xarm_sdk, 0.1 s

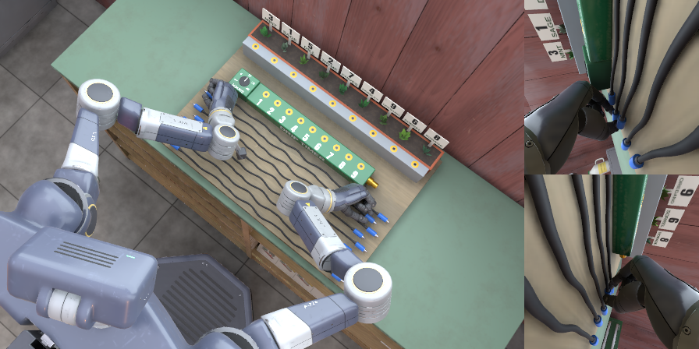R 557 -249 26, 1 -81 -58, 100 1 1, 1, tips 14 36 125, 16 59 126, 6 44 73, -10 40 65, -21 39 59. L 553 288 26, -1 81 -59, -100 -2 -1, 1, tips 14 -35 124, 16 -59 125, 6 -44 73, -10 -40 65, -22 -39 59. Base. Camera 170 -211 1363, 21 17 -96, 64 -77 1
right.set_servo_cartesian([557.0, -248.5, 25.5, 179.4, 54.5, 90.2])
right.set_gripper_position(5)
right.move_thumb(14.2, 35.6, 125.1)
right.move_index(15.5, 58.8, 126.5)
right.move_middle(6.2, 43.6, 73.1)
right.move_ring(-9.9, 40.4, 64.9)
right.move_little(-21.3, 39.2, 58.6)
left.set_servo_cartesian([553.3, 288.2, 25.6, -179.2, 53.9, -88.3])
left.set_gripper_position(9)
left.move_thumb(14.1, -35.2, 124.2)
left.move_index(15.7, -58.9, 125.5)
left.move_middle(6.3, -43.5, 73.4)
left.move_ring(-9.9, -39.9, 65.4)
left.move_little(-21.5, -39.4, 59.2)
base.move(0.0, 0.0, 0.0)

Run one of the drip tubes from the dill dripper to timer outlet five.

right.set_servo_cartesian([556.4, -248.8, 22.5, 180.2, 54.1, 90.8])
right.set_gripper_position(0)
right.move_thumb(16.4, 50.0, 120.3)
right.move_index(18.5, 44.0, 121.6)
right.move_middle(6.2, 43.6, 70.1)
right.move_ring(-9.9, 40.3, 62.0)
right.move_little(-20.5, 39.2, 56.2)
left.set_servo_cartesian([553.0, 288.1, 22.7, -180.1, 53.8, -89.1])
left.set_gripper_position(0)
left.move_thumb(16.1, -46.1, 120.2)
left.move_index(17.6, -48.0, 121.6)
left.move_middle(6.3, -43.5, 70.5)
left.move_ring(-9.9, -39.9, 62.9)
left.move_little(-20.4, -39.3, 56.7)
